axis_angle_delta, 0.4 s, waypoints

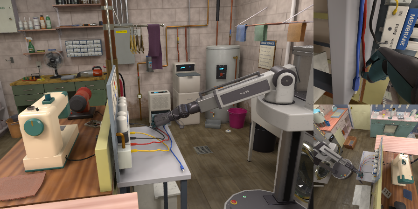R 741 -184 10, 43 -70 -57, 86 51 3, 0, tips 13 38 123, 16 63 122, 6 37 87, -8 31 79, -18 32 71. Base. Camera 727 1209 591, 0 -96 -30, -100 1 -4

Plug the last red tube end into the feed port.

position: -0.1 0.0 2.3; rotation: 0.58 0.70 0.41 0.1; gripper: 0.0; thumb: 0.3 1.6 -0.7; index: 0.2 -1.2 -0.3; middle: 0.0 -0.2 -0.4; ring: 0.0 -0.1 -0.4; little: 0.2 -0.1 -0.4
base: 0.0 0.0 0.0
